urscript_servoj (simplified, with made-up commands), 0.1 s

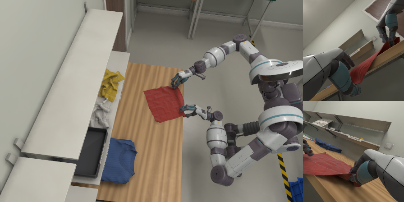R joints 60 75 -43 125 12 -15 66, 696 -235 821, 49 41 -77, 71 32 62, 0, tips 20 50 154, 33 61 155, 6 62 155. L joints 70 29 -87 123 -68 -95 84, 611 -27 770, 91 9 -40, -40 -4 -92, 73, tips 21 -10 153, 30 -104 155, 6 -103 154. Torso joints 295. Base. Camera 852 932 2194, 1 -59 -81, -99 -10 7
right: servoj([1.0443, 1.3021, -0.7477, 2.1863, 0.2127, -0.2608, 1.1523])
right: rq_move(255)
right: set_thumb([0.020, 0.050, 0.154])
right: set_index([0.033, 0.061, 0.155])
right: set_middle([0.006, 0.062, 0.155])
left: servoj([1.2168, 0.5026, -1.5169, 2.1545, -1.1896, -1.6582, 1.4584])
left: rq_move(98)
left: set_thumb([0.021, -0.010, 0.153])
left: set_index([0.030, -0.104, 0.155])
left: set_middle([0.006, -0.103, 0.154])
set_torso([0.295])
set_base([0.000, 0.000, 0.0000])

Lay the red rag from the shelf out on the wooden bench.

right: set_thumb([0.024, 0.078, 0.143])
right: set_index([0.029, 0.044, 0.147])
right: set_middle([0.007, 0.052, 0.150])
left: servoj([1.2279, 0.5020, -1.5269, 2.1581, -1.1847, -1.6685, 1.4564])
left: rq_move(116)
left: set_thumb([0.021, -0.015, 0.153])
left: set_index([0.030, -0.099, 0.155])
left: set_middle([0.006, -0.100, 0.154])
